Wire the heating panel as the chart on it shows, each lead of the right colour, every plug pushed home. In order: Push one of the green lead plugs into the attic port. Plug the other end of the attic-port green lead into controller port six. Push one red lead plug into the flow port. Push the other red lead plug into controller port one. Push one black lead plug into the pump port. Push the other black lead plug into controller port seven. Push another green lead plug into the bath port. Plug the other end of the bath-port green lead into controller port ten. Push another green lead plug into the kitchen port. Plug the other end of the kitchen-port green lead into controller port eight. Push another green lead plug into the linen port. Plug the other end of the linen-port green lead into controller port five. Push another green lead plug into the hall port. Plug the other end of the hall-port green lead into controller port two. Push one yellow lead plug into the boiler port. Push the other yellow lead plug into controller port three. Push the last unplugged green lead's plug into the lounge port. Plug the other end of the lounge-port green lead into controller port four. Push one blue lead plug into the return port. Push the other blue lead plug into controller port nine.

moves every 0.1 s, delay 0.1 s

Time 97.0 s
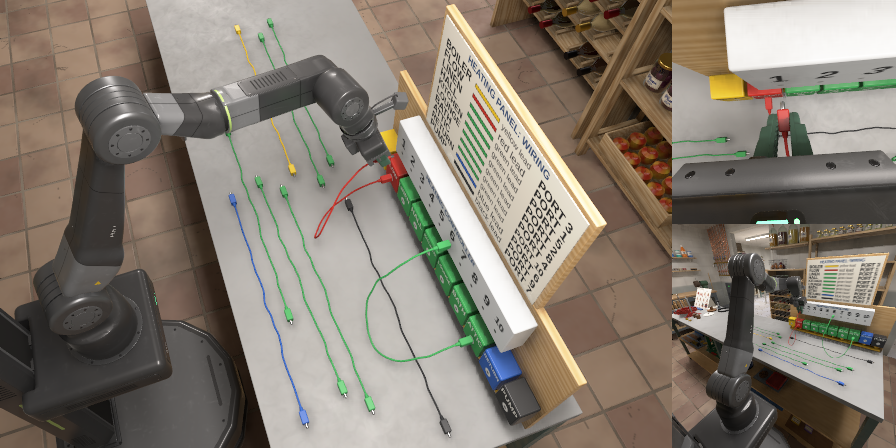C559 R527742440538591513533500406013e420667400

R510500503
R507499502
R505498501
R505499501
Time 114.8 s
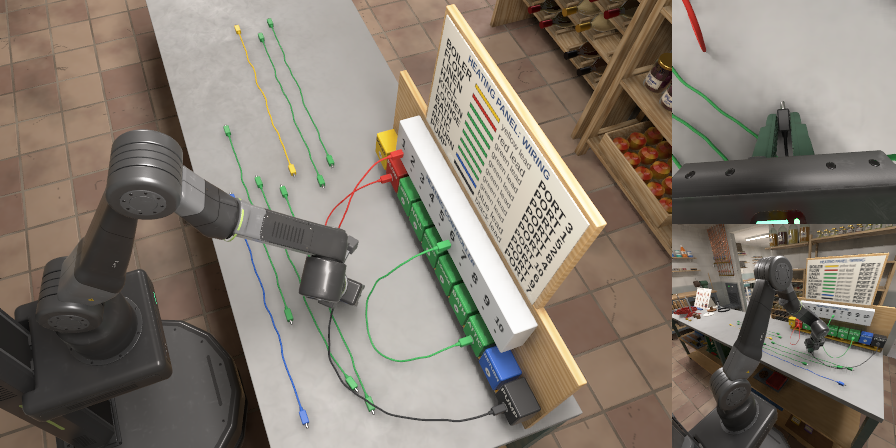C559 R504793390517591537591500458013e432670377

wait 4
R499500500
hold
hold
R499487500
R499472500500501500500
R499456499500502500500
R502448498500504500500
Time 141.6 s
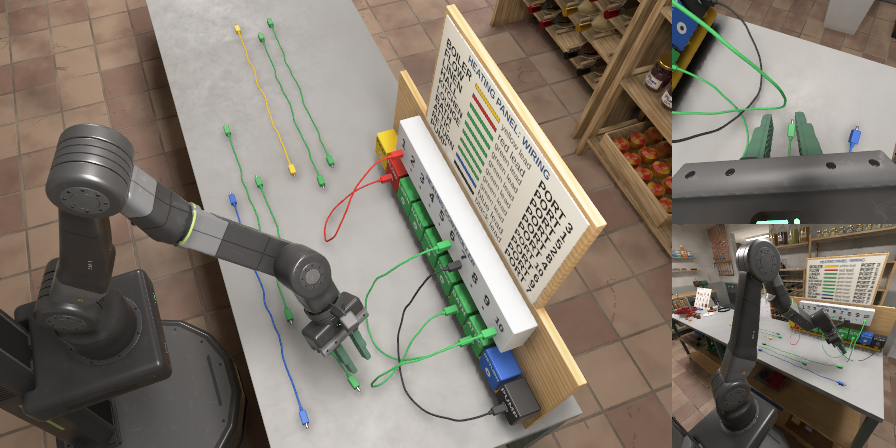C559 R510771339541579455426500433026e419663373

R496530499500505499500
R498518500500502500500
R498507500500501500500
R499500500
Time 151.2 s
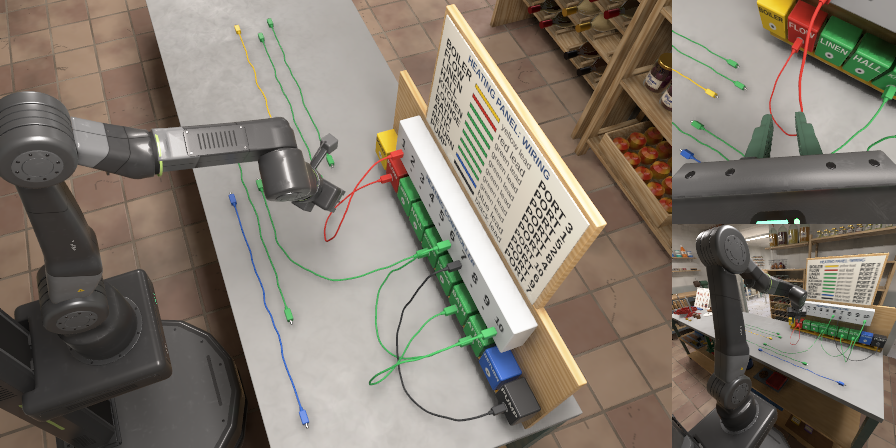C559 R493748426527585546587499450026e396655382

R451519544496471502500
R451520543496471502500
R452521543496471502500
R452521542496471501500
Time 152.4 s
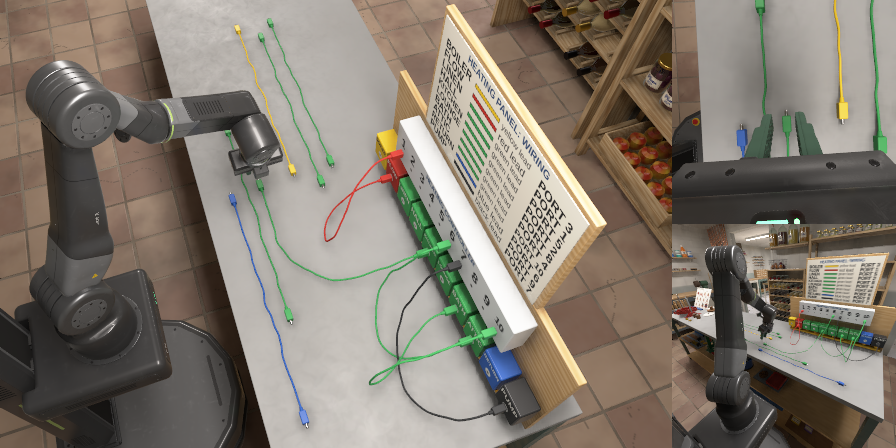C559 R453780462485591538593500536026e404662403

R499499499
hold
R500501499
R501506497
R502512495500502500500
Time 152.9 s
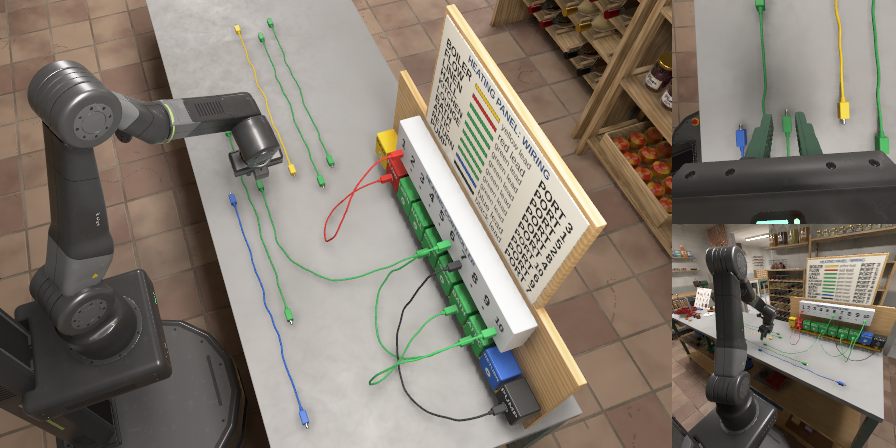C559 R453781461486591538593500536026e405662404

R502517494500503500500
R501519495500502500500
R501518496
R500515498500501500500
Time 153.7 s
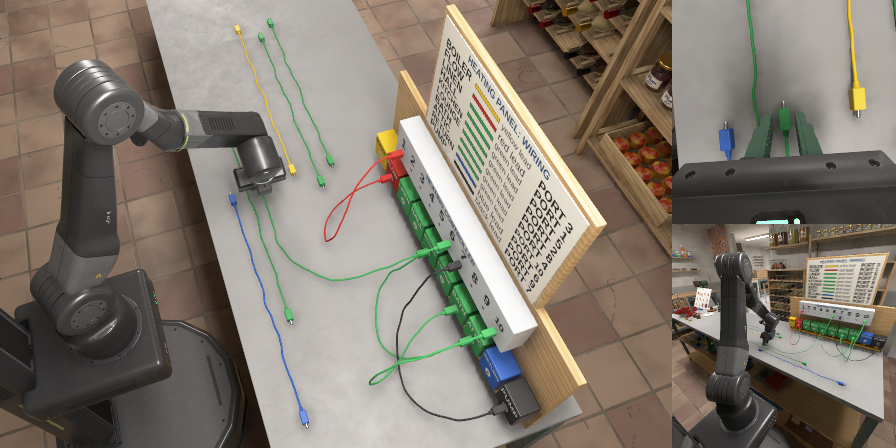C559 R454793459487591538595500533026e411666408

R500499499500500500474
hold
hold
hold
hold
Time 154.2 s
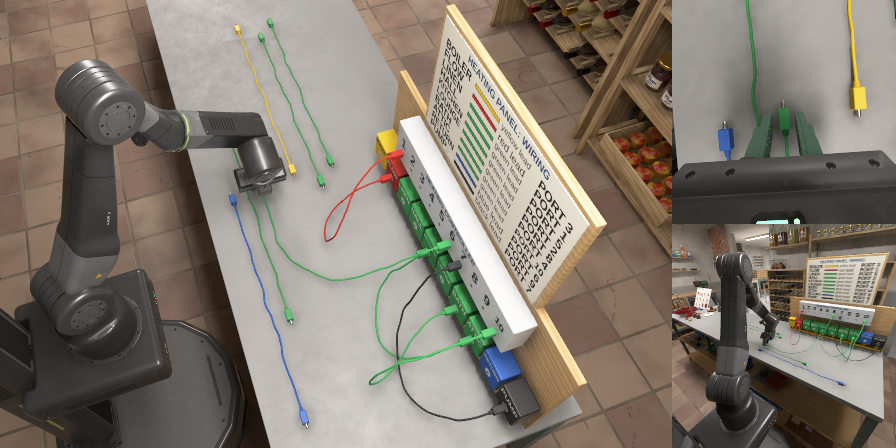C559 R454793459487591538595500533013e411666408

hold
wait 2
R499486500
R499471499500502499500
R500456498500504499500
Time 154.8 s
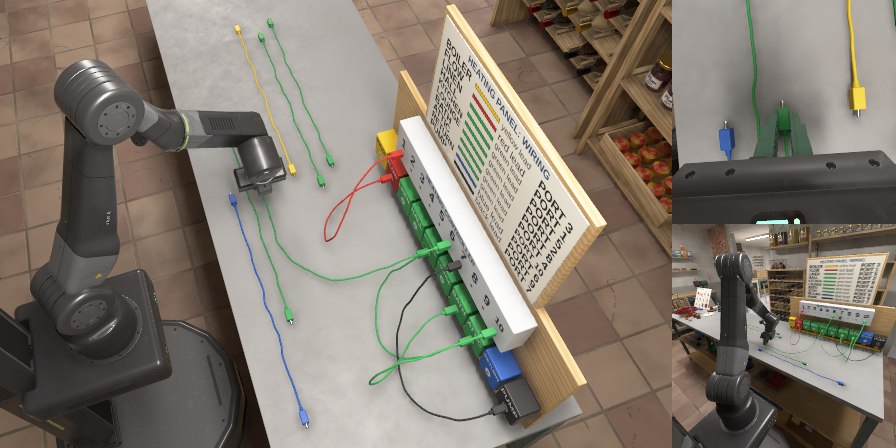C559 R454787459488591538595500531013e407663405

R503448495500505500500
R513451483500510501500
R523460469500515501500
R532471459500518500500
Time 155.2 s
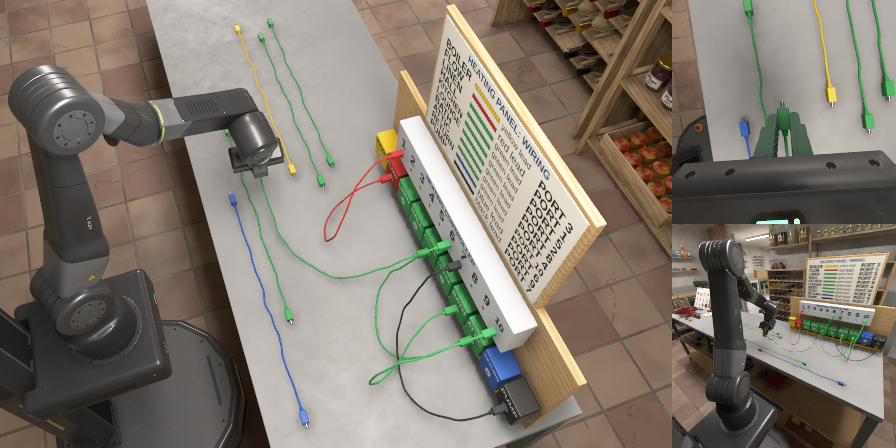C559 R458769454492591540598500520013e398657393

R536480455500520500500
R538485453500521500500
R539485452500520500500
R538484452500520499500
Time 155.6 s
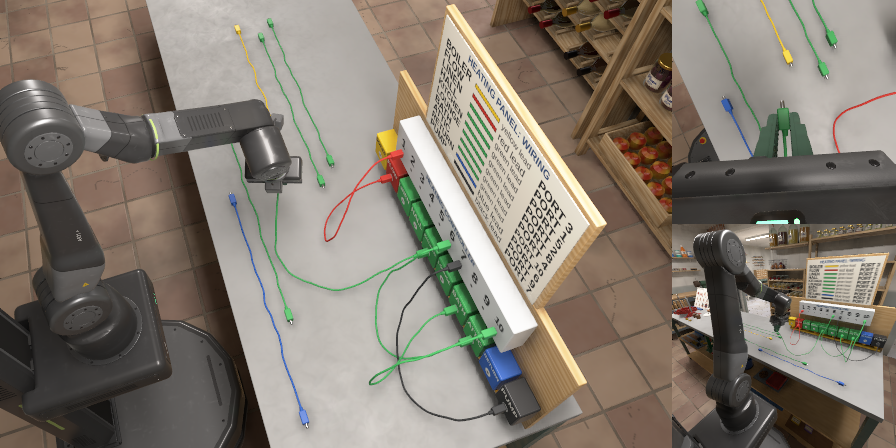C559 R474760435504591541600500490013e397656385

R538484452499521499500
R538485452499521500500
R538485452500520500500
R538485452500520500500
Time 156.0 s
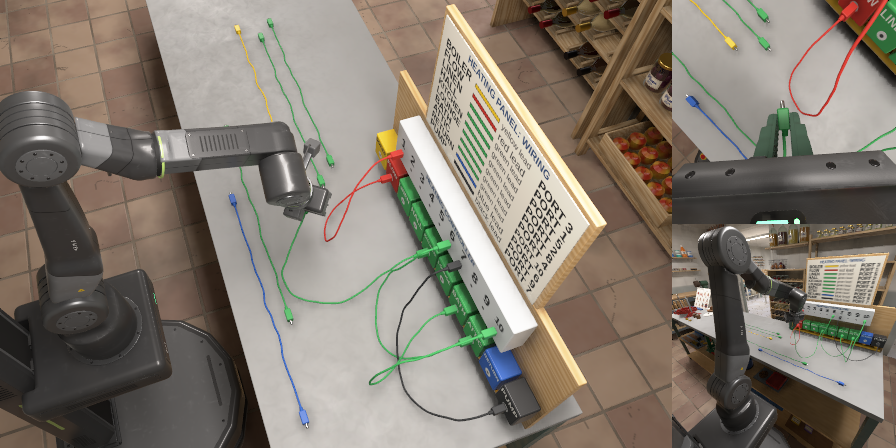C559 R491753414516591538592501460013e400656380

R538484452499521500500
R538484452499521499500
R538484452500521499500
R537485452500520500500
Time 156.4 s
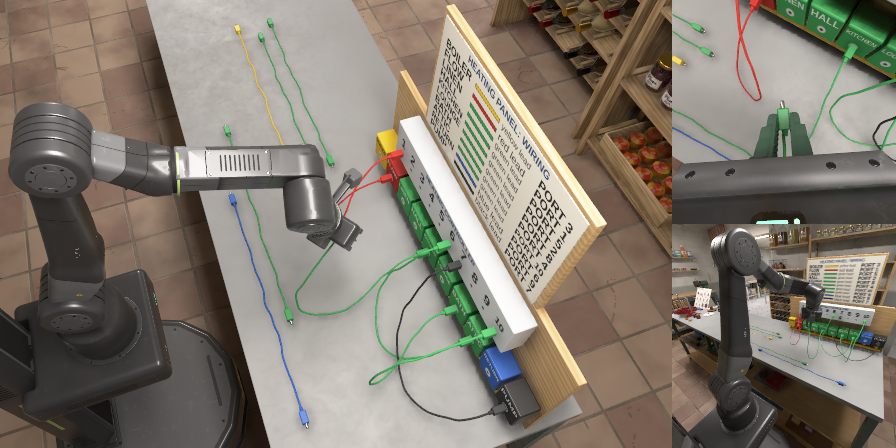C559 R508746393527591531575500434013e407658376

R537485452499520500500
R537484451499521499500
R538484452500521499500
R542488458500519500500
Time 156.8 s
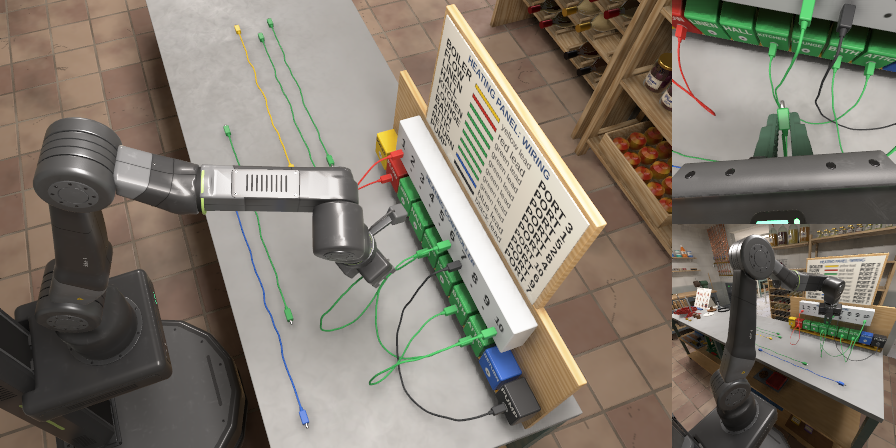C559 R524739371535591521551501414013e417662372

R545494468499516500500
R544502486499510499500
R539508502500504499500
R530509509500501499500
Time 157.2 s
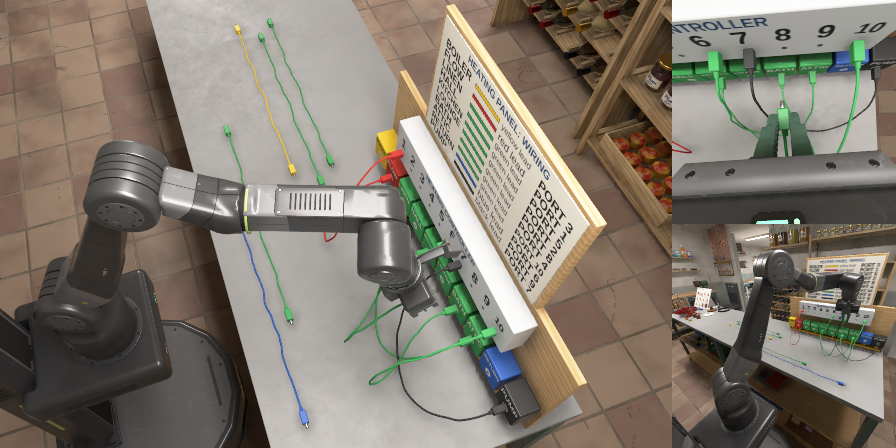C559 R544738360538592514533501406013e433671371

R521507508
R509503505
R502500502
hold
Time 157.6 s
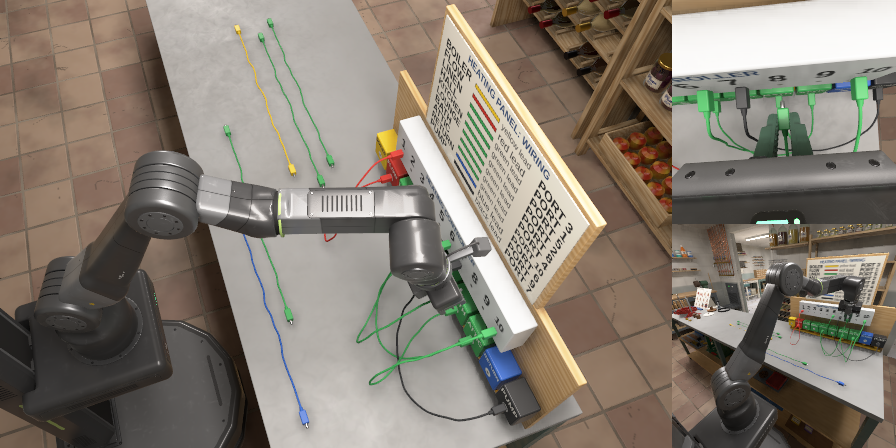C559 R552741363538591514533500406013e438675372

hold
hold
hold
R498499502
hold
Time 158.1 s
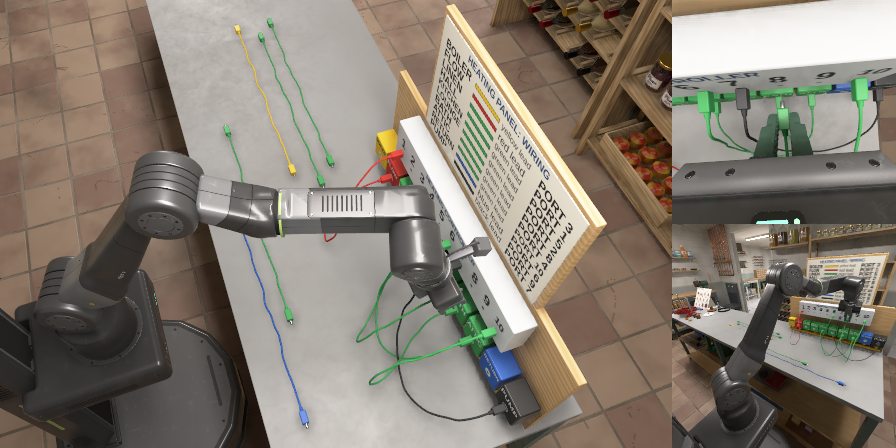C559 R552741363538591514533500406013e438675372

hold
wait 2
R504498502
R509498504
R509500505
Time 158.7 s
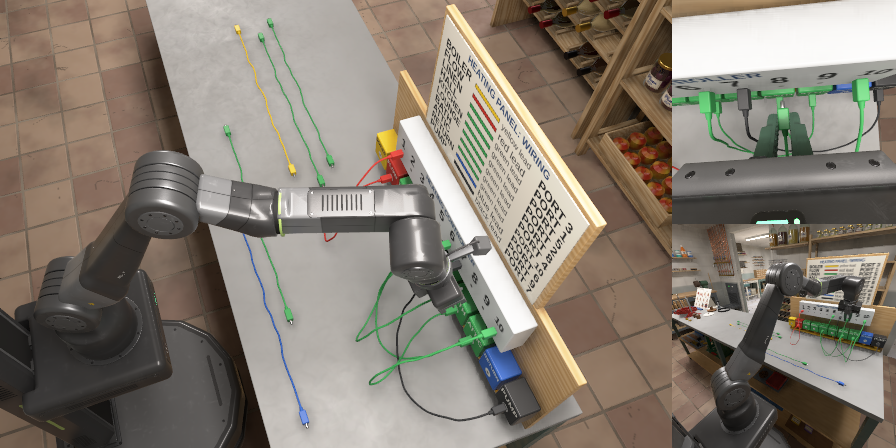C559 R553741364538591514533500406013e440676372

R506499504
R505498502
R505498502
R506499504500500499500
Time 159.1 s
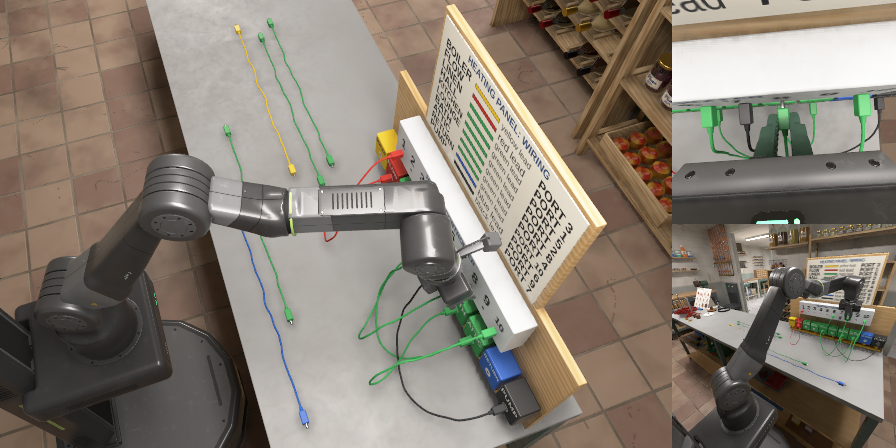C559 R556741365538591514533500406013e443678372

R507500504
R508500504501500498500
R509500504501500497500
hold
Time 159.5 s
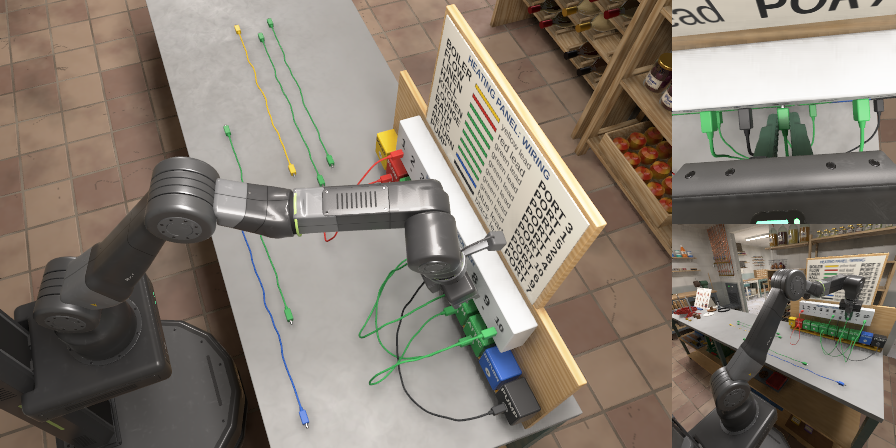C559 R558741365538591514533501406013e445680373

hold
R502499502500500498500
R500499501500500499513
R499499501
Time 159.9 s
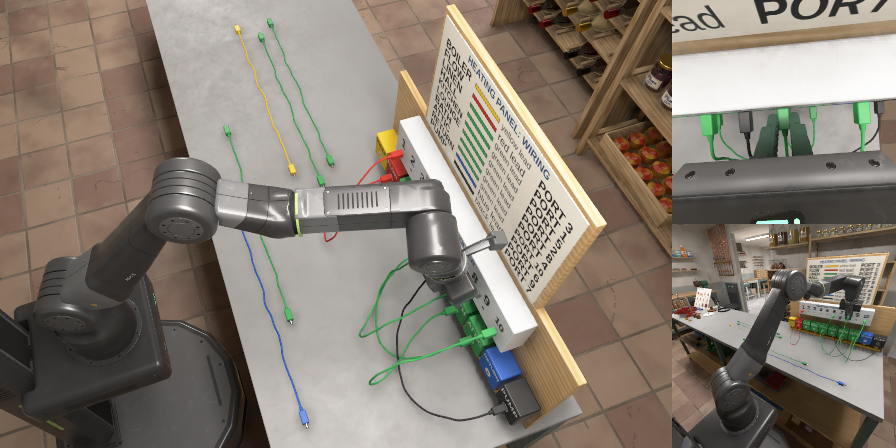C559 R558741365538591513533500405013e444680373

hold
hold
hold
hold
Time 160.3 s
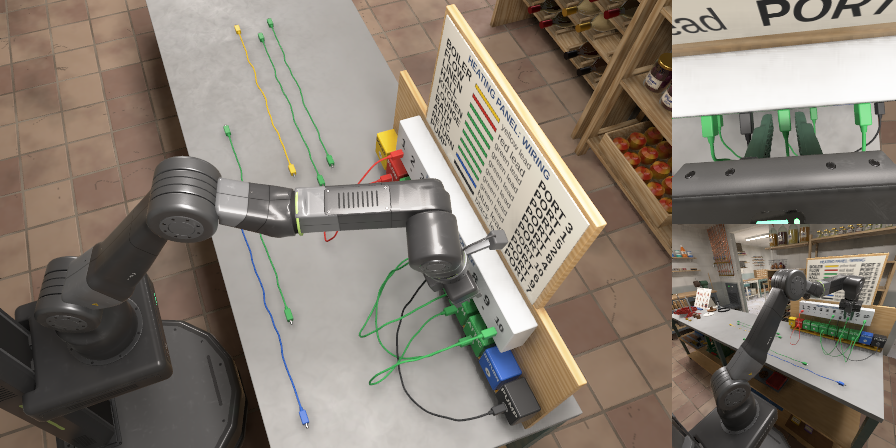C559 R559741366538591514533500406026e444679373

R497497500500500500500
R495493499
R490486497
R480478494
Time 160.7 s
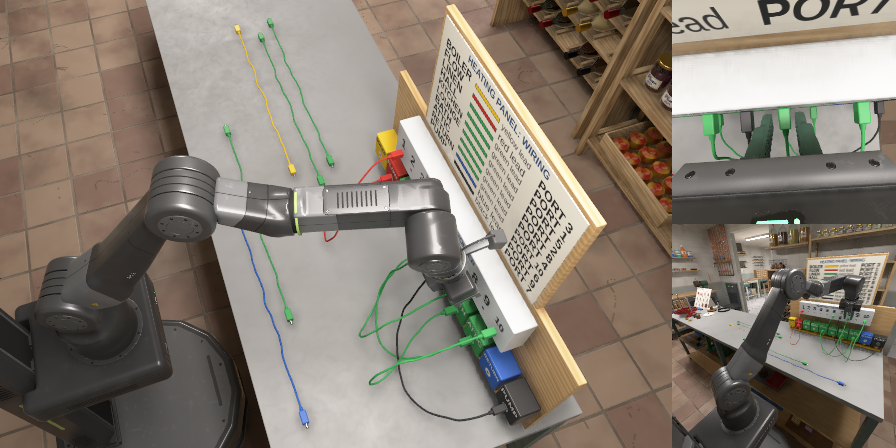C559 R557738365538591514533500406026e442678372

R470474493500502500500
R459485497500511498500
R452502503501521497500
R450515508501526496500
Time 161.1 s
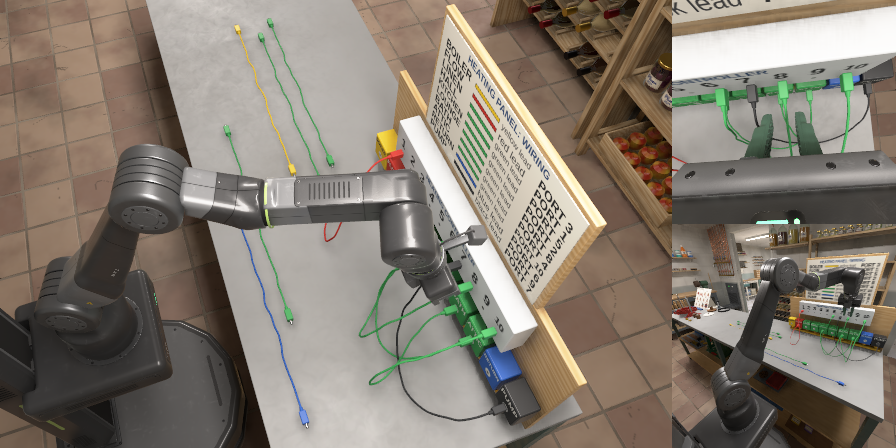C559 R543732363542590509522500402026e424666373

R453521508500527496500
R453523509499528496500
R453523509499528496500
R452523509499528496500
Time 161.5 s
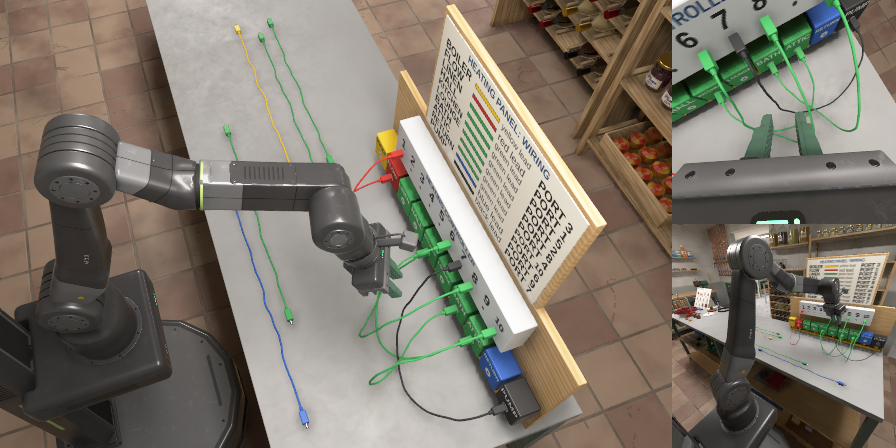C559 R523741367548587491480500402026e406658377

R452524508499528496500
R452524508498528496500
R452523508498528497500
R452523508498528497500
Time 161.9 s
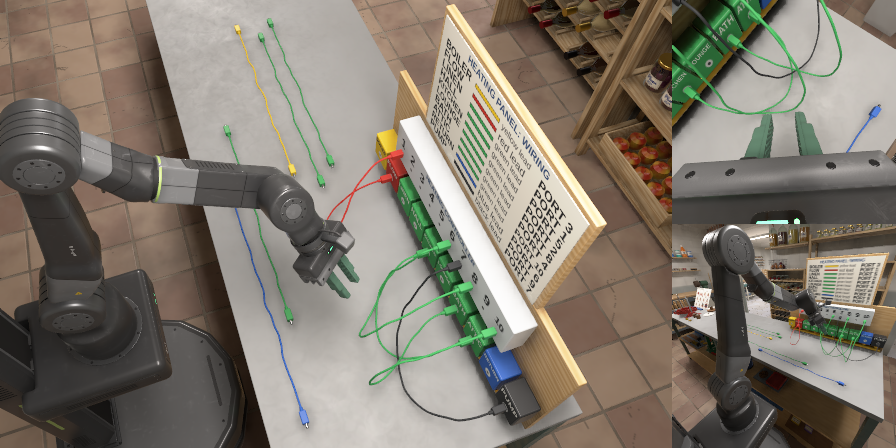C559 R499753371543584466438500421026e397655380

R451524508497529497500
R452527508497528497500
R457532507497526498500
R470536504498520499500
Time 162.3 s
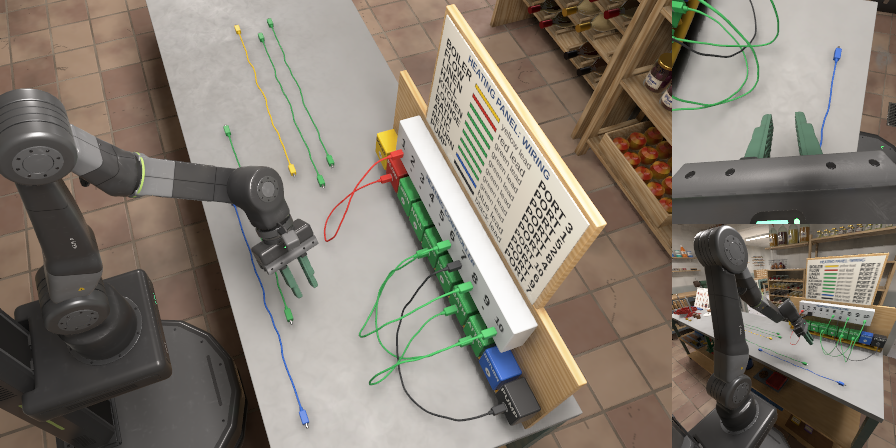C559 R481763374531580449414501448026e398656385

R483538502499514500500
R492532501500508500500
R497523501500504500500
R499512500
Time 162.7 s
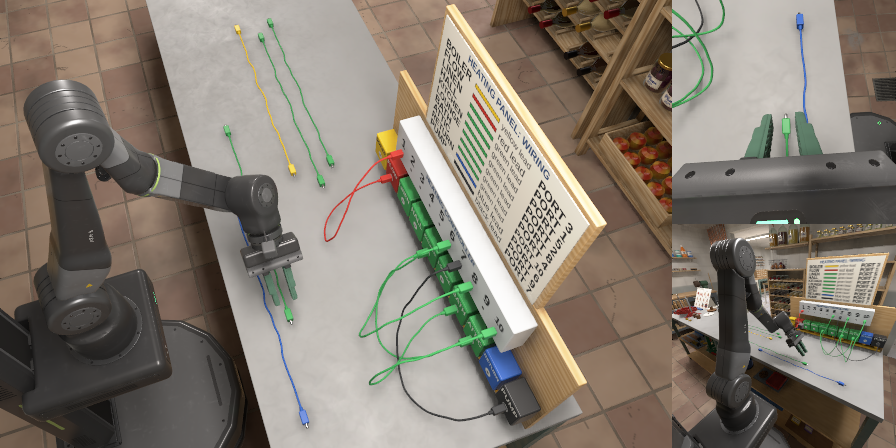C559 R475778375522579443406501465026e409660392

hold
R499500499
hold
hold
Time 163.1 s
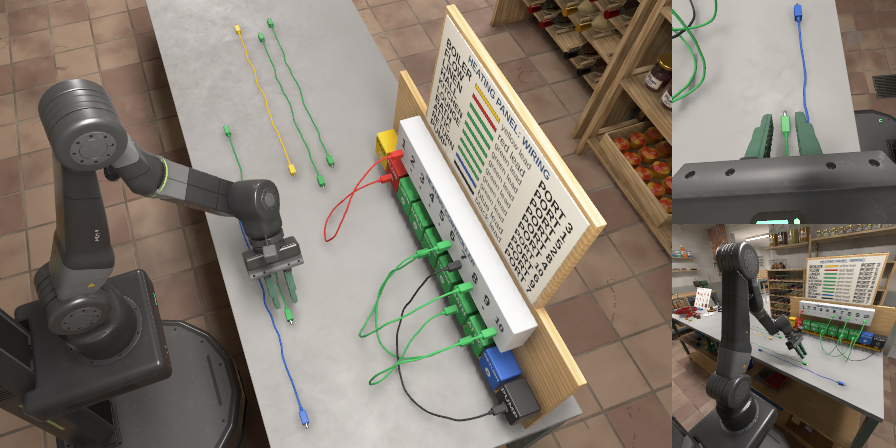C559 R474780375522579443406501465026e410661392

hold
R500500499
hold
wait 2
R500506500
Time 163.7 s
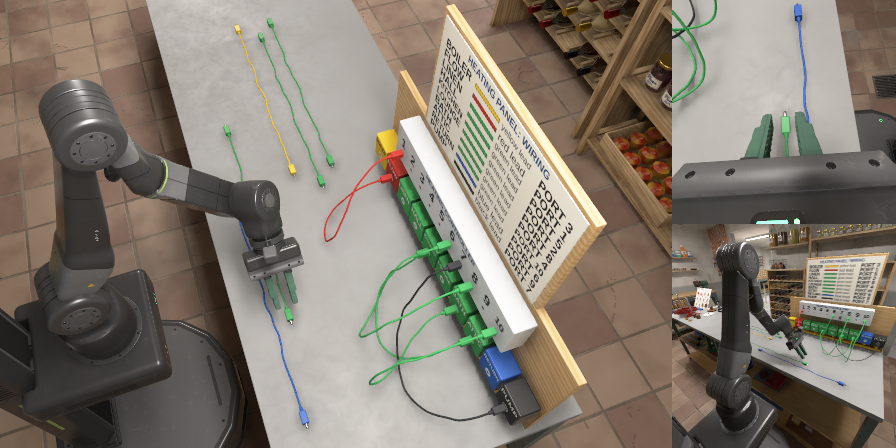C559 R475780375522579443406501465026e410661392

R500514500
R500519500500501500500
R500521500
R500519500
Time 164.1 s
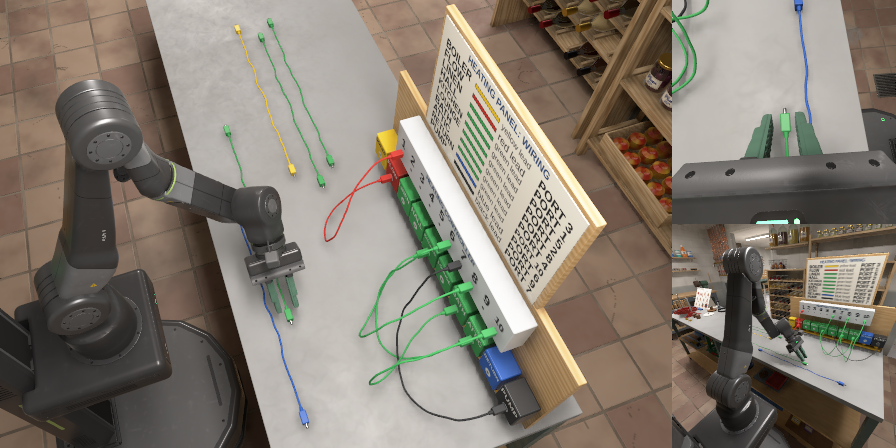C559 R475788375521579442406500466026e416664395

R500515500
R499510499
R499506500
R499503500
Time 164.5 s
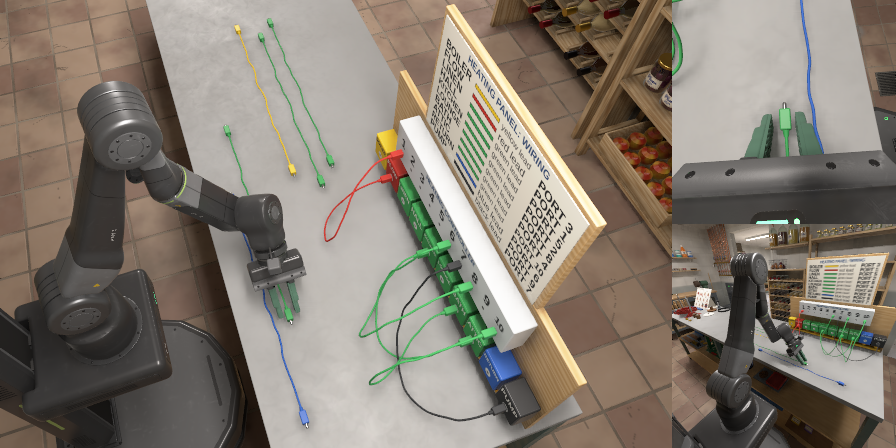C559 R475793375521579442406501466026e420667397

hold
hold
R499499499500501500474
hold
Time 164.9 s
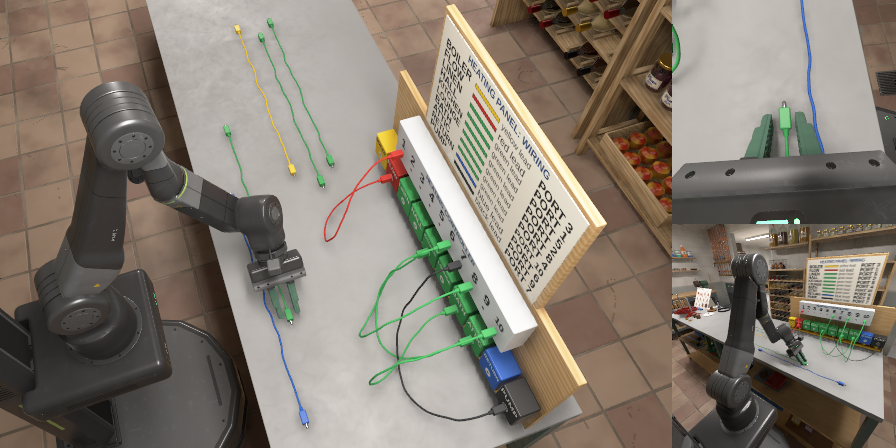C559 R475793375521579442406500467026e421667397

R499500500500500500500
hold
hold
hold
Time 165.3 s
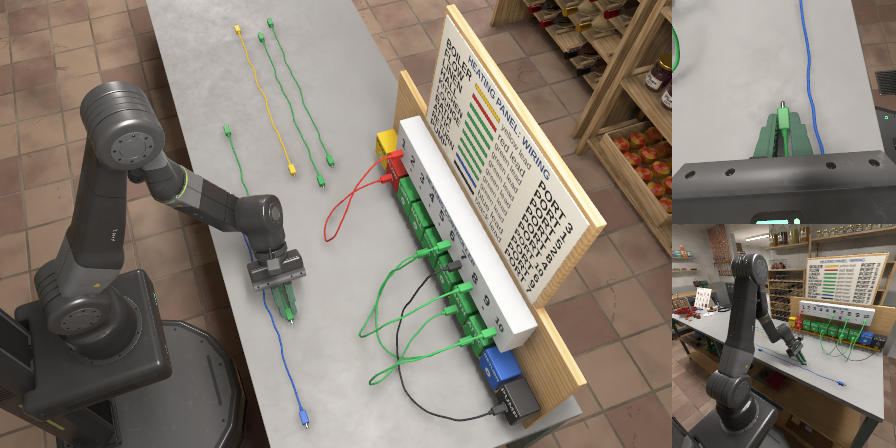C559 R475793375521579442406500467013e421667398

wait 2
R500486499500499500500
R500471500500498500500
R500456501500496500500
R502448502500493500500
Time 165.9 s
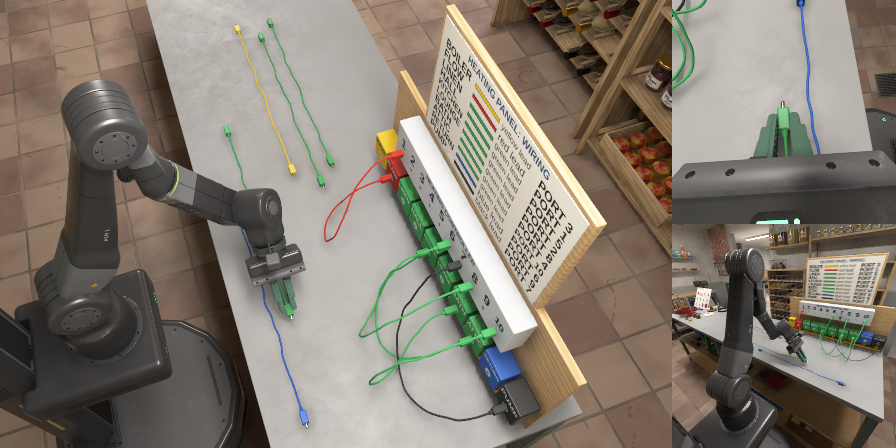C559 R475782375523579443407500463013e411662393

R510451510500486500500
R518462518500478500500
R524474524499473500500
R525483526500471499500
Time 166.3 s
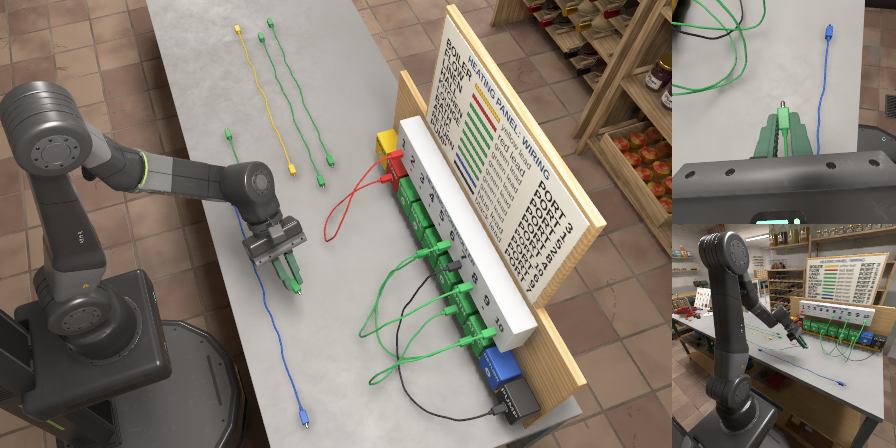C559 R482765382538579452422500438013e398656387

R526487528500470499500
R525487528500470499500
R524487528500471500500
R524488528501471500500
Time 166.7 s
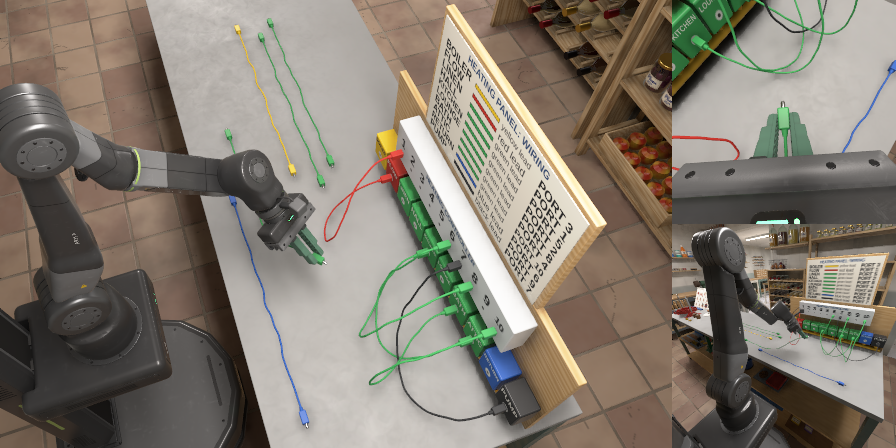C559 R493759394555579473457500410013e395655385

R524488528501470500500
R523487528500470500500
R522487528500471499500
R521489528500472499500
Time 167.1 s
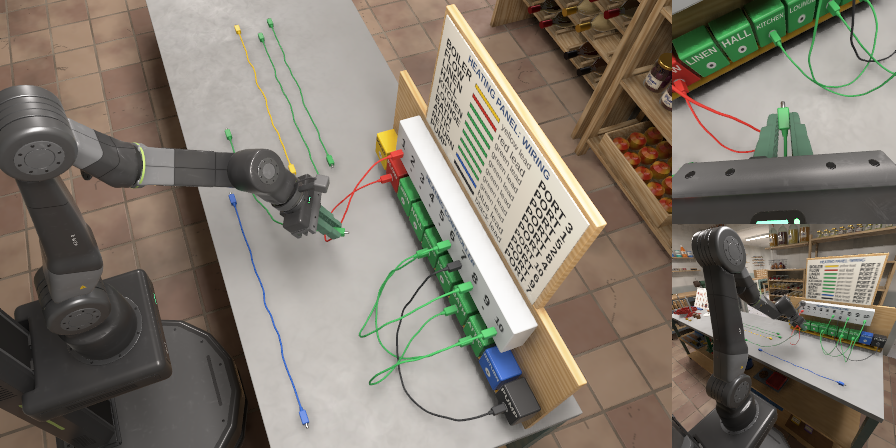C559 R504754407561579500500500400013e396656384

R525498528500474500500
R530510528500476500500
R534527524500484500500
R533540519
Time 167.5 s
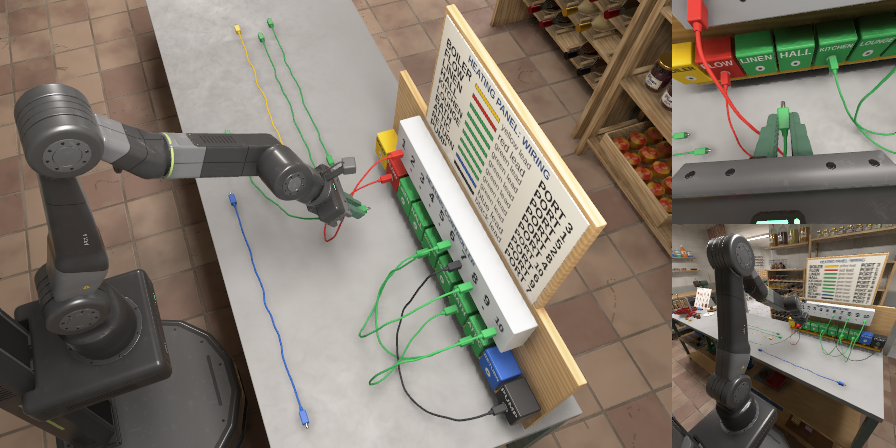C559 R519761419558579520533501405013e409660389

R528539521
R522529524
R514518523
R508511519
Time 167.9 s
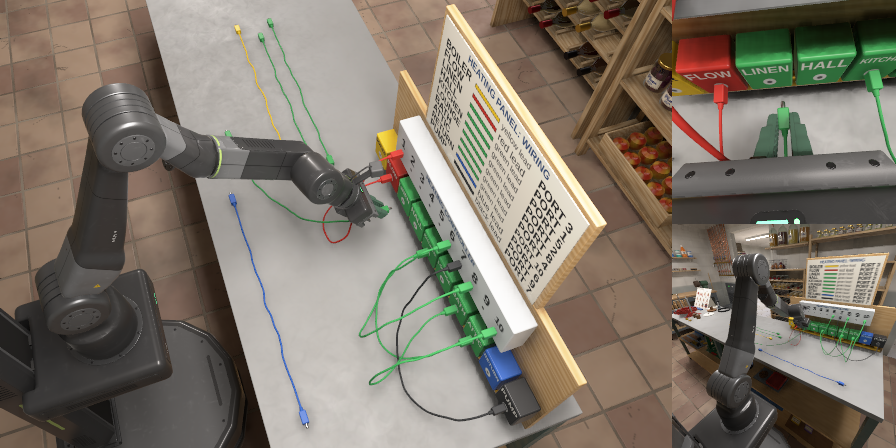C559 R527772428558579520533500405013e423669398

R504504511
hold
R499499500
hold
R500499500
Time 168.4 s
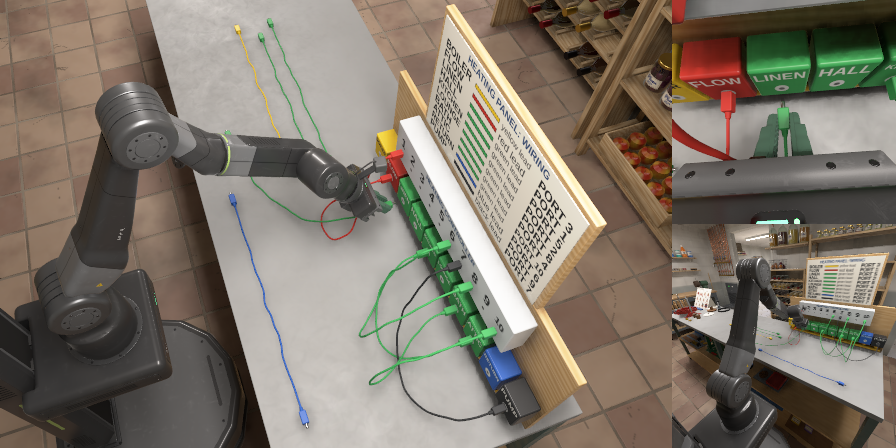C559 R528774431558579520533500405013e425670400

R504499501
R508499502
R509500503
R507500502
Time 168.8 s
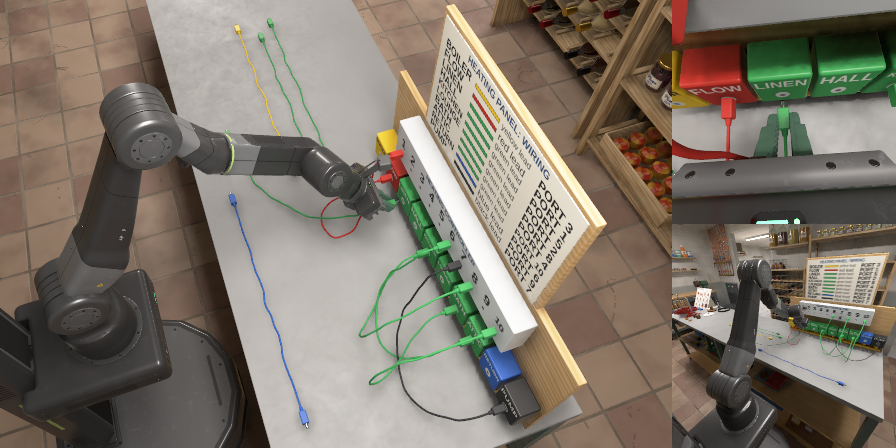C559 R531774432558579520533500405013e427671401

R506498502
R505498502
R507499502500500499500
R508499503
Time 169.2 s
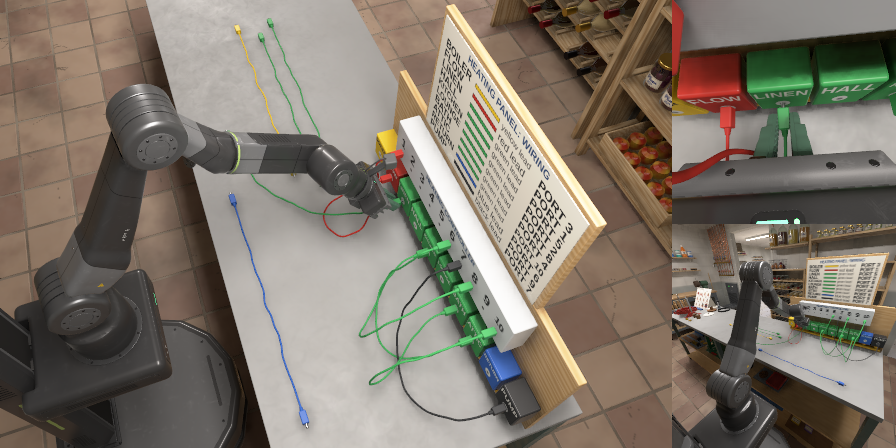C559 R533774433558579520533500405013e428673401

R509499503501499498500
R510499504
R507499503501500498500
hold
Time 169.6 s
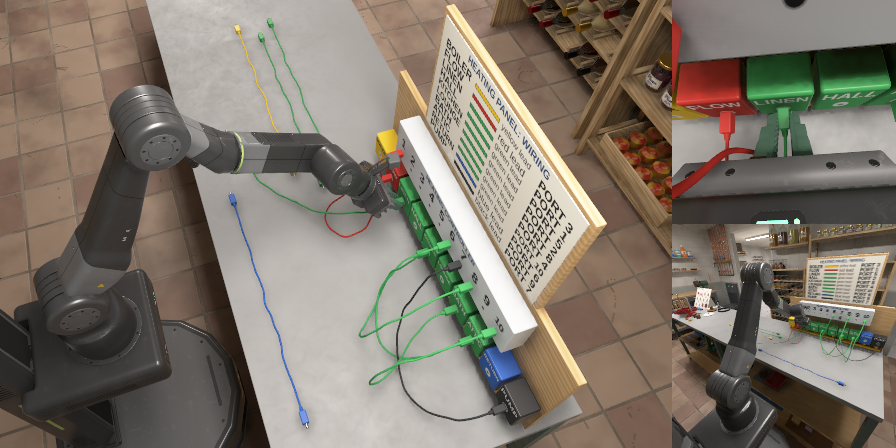C559 R535774433558579520533500406013e429673402

hold
R503499501
R500499500500500499513
R500499500500500500500
